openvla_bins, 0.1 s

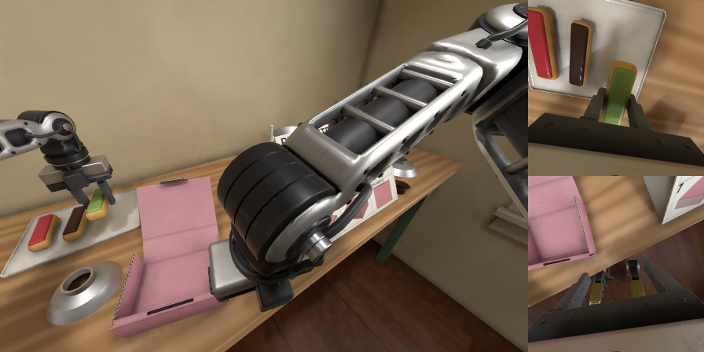R -7 159 272, -7 69 72, 95 -17 25, 95. L -441 71 483, 0 83 56, 86 -28 42, 38. Base. Camera 415, 0 -83 -56

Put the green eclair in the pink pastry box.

128 128 128 128 128 128 220 132 131 123 128 122 124 78 128 128 128
